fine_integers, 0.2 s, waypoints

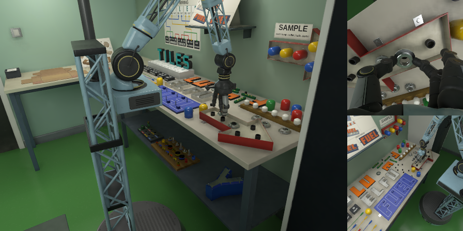R 552 -40 89, 0 0 -100, 35 94 0, 38, tips 0 -33 176, 30 97 176, 0 29 178, -30 107 171. Camera -162 -1074 630, 34 84 -42, 92 -39 -4
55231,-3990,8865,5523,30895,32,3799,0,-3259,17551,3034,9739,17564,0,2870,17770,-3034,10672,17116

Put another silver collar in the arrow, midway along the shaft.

55204,-3981,8644,5522,30896,33,2250,0,-2483,17396,3034,9772,17547,0,1616,17443,-3034,10889,16957
